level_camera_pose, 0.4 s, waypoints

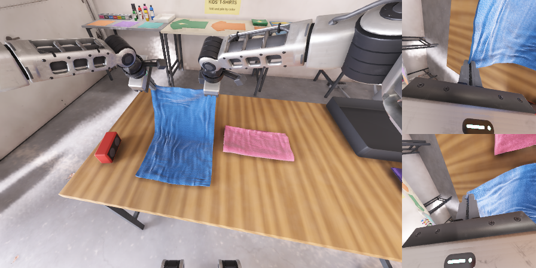R 48 314 506, 9 82 56, -13 57 -81, 3. L -192 320 545, 10 82 57, -13 58 -81, 3. Base. Head 0 48. Camera 519, 0 74 67, 100 0 0
R512579377509582556487557419003 L452580386510582557487558419003 B500500500 E500500

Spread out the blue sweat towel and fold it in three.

R513584382510579560487561422000 L453585392511578561487562423001
